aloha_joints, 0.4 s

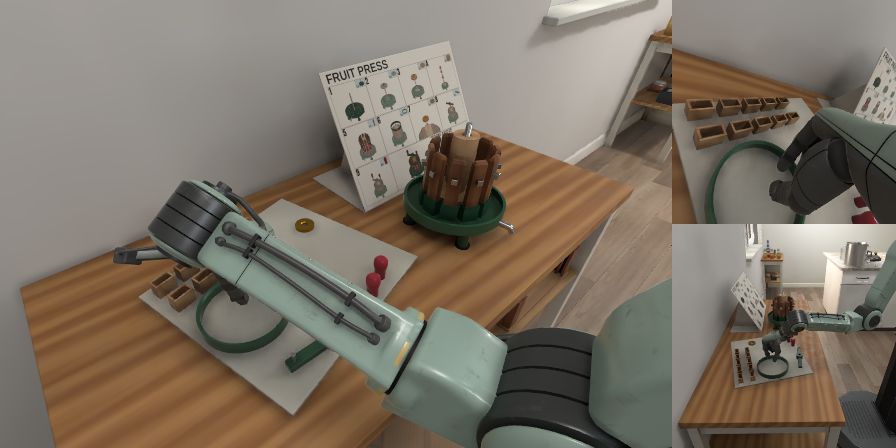R joints -19 16 87 -33 -84 60, 649 84 63, 1 -1 -100, 73 -69 2, 5, tips 19 39 148, 21 74 150, 8 52 90, -13 49 79. Torso joints 696. Base. Camera 231 245 518, 60 -51 -61, -66 -75 -1
[-0.324, 0.279, 1.521, -0.576, -1.468, 1.046, 0.04, 0.019, 0.039, 0.148, 0.021, 0.074, 0.150, 0.008, 0.052, 0.090, -0.013, 0.049, 0.079, 0.696, 0.000, 0.000, 0.000]

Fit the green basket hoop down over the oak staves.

[-0.344, 0.289, 1.490, -0.577, -1.453, 1.053, 0.04, 0.019, 0.039, 0.148, 0.021, 0.073, 0.150, 0.008, 0.052, 0.090, -0.013, 0.049, 0.079, 0.696, 0.000, 0.000, 0.000]
